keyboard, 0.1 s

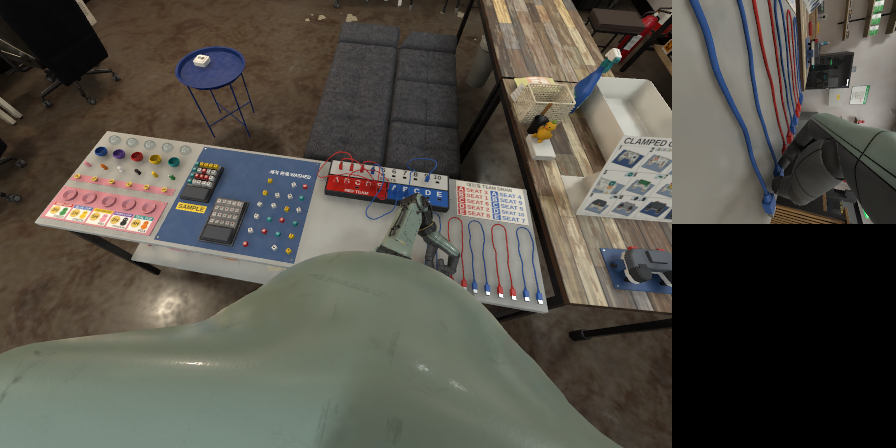R 352 905 280, -10 67 -74, 98 -5 -18, 5, tips 18 39 149, 21 73 150, 8 52 90, -13 48 80. Base. Camera 921, 0 88 47, 100 0 0

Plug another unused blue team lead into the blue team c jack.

> x5
